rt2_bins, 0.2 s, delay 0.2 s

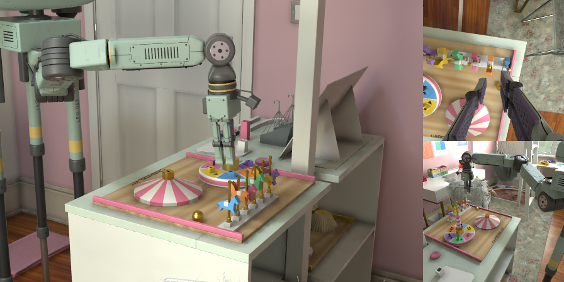R 830 74 941, 8 5 -100, 36 -93 -1, 25. Base. Camera 1714 -915 1364, -66 70 -28, 72 69 1

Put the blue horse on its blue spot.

0 131 124 124 127 131 123 201 128 128 128
